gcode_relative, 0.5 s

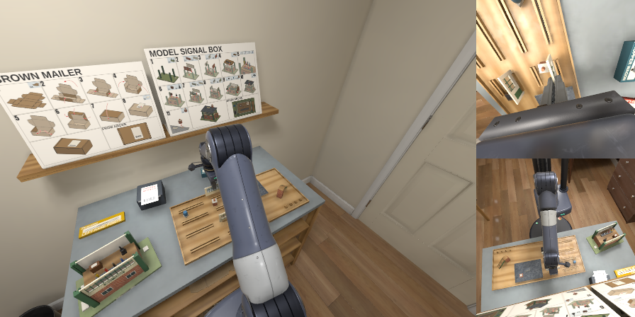R 601 -87 106, 0 0 -100, 100 -5 0, 3. Base. Camera 17 110 755, 68 -39 -62, -50 -87 0

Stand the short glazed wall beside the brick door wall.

G91 G1 X-31.7 Y104.1 Z29.1 A-0.2 B0.0 C-13.2 S0.0
